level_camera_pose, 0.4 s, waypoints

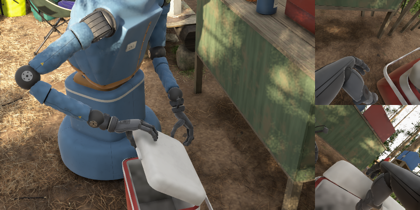R -67 1002 1316, 54 83 -13, 84 -54 4, 81, tips 17 -3 123, 28 94 125, 6 95 125, -17 95 121. L 87 1192 1566, -40 66 -64, -86 -50 2, 65, tips 17 -6 123, 27 -87 125, 6 -88 125, -16 -88 121. Camera 1458, -1 54 84, 100 2 0
R483751579554583487584446504081t500500500i500500500m500500500r500500500 L522798641460566436414450502065t500500500i500500500m500500500r500500500

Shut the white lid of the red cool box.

R473768576573568489568427499079t500503500 L525804639462550422426433493065i500501499
